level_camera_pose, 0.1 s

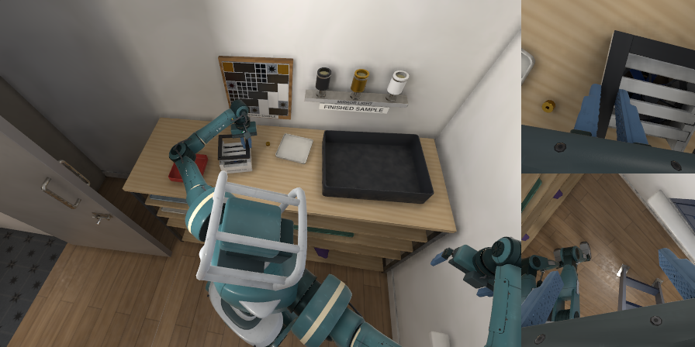R 484 772 144, 0 100 0, 75 0 -67, 110. L -130 933 772, 4 99 -11, -100 3 -7, 18. Base. Camera 1055, -6 84 55, 100 7 0
R621693286500600500575500433110 L468733443504599489400503493018 B500500500

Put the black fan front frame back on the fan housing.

L467734443510599490401509492000
